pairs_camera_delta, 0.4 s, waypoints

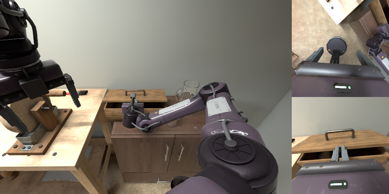R -68 28 745, -1 -33 94, 100 0 1, 7. L -236 41 315, 0 79 61, 70 -44 56, 110. Camera 666, 0 -79 -61

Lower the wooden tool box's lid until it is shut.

R: position x=-2 y=+42 z=+21 rotation rx=-1.2 ry=+0.6 rz=+0.0 grip=-7 | L: position x=-1 y=+0 z=+1 rotation rx=+0.1 ry=+0.0 rz=+0.0
